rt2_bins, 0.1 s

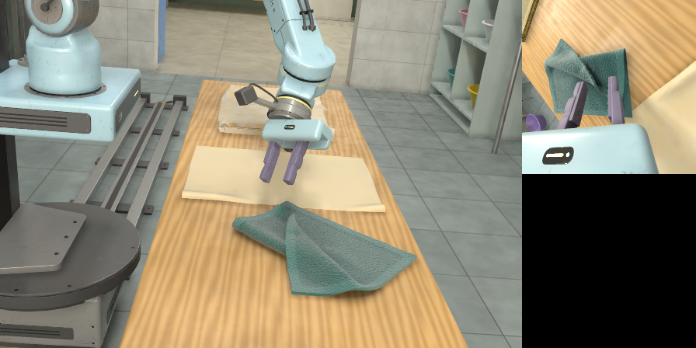R 485 -413 80, -26 -64 -72, -77 59 -25, 32. Camera 433 -1265 439, 4 92 -39, 100 -1 8

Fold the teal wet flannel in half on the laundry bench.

0 131 120 133 130 107 108 140
